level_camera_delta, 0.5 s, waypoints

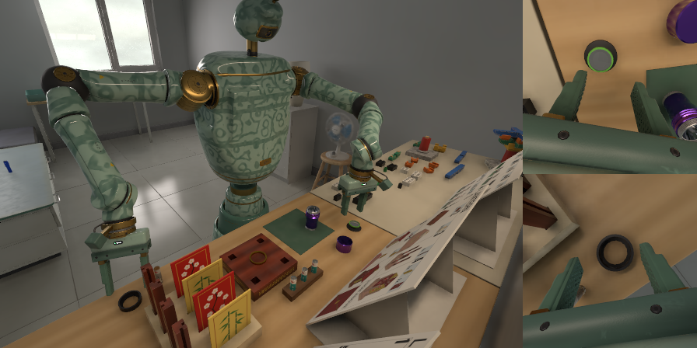R -301 483 394, 12 91 -39, -96 2 -26, 67. L 299 462 671, -1 100 1, -94 -1 -34, 52. Base. Camera 533, 0 45 89, 100 -1 0

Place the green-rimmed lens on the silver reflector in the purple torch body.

R500500500 L517545495500493500501 B500500500
